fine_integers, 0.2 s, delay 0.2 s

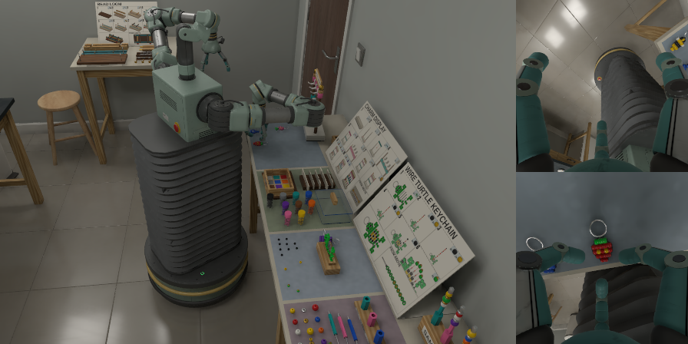R 323 -86 841, 0 0 -100, -95 -31 0, 48, tips 0 -32 133, 28 16 132, -28 16 133. L 328 318 1036, 0 0 -100, 76 -65 0, 142, tips 0 82 146, 71 -41 147, -71 -41 147. Base. Camera -670 -1365 1867, 49 63 -61, 80 -60 3
32269,-8637,84148,25391,-18477,73,4789,0,-3207,13252,2751,1584,13220,-2780,1586,13262,32768,31835,103564,28500,13218,-61,14210,0,8205,14644,7071,-4059,14650,-7066,-4117,14680,0,0,0

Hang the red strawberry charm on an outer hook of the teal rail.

32216,-8670,80738,25418,-18489,-43,4788,0,-3199,13315,2720,1593,13210,-2765,1575,13237,32775,31841,103555,28497,13217,-65,14210,0,8220,14628,7079,-4068,14712,-7080,-4112,14699,0,1,1
